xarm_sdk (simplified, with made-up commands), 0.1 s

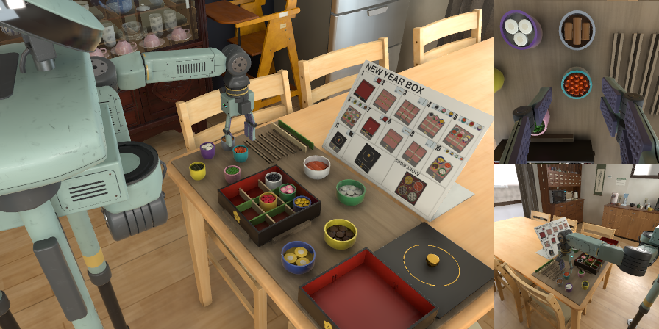R 568 381 803, 0 0 -100, 97 23 0, 61. Base. Camera 241 -670 1523, 25 76 -60, 94 -34 -3
arm.set_servo_cartesian([568.4, 381.1, 802.7, 180.0, 0.2, 103.6])
arm.set_gripper_position(434)
base.move(0.0, 0.0, 0.0)

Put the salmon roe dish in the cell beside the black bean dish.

arm.set_servo_cartesian([568.4, 381.2, 800.7, 179.9, 0.2, 103.5])
base.move(-0.1, 0.0, 0.0)
